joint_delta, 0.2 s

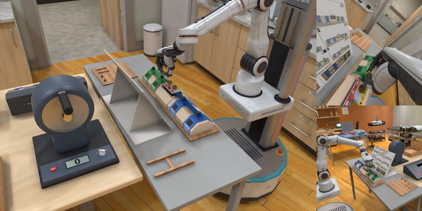R joints -4 4 109 -65 82 79, 561 -106 124, 3 -3 -100, 14 -99 3, 0, tips 24 52 154, 26 79 157, 9 65 89, -15 61 80, -31 59 73. Torso joints 321. Base. Camera 1107 1013 825, -34 -73 -59, -91 41 2

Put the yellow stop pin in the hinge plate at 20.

R464497505494558529500t501505497i501493497m500500500r500500500l501499501 B500500500
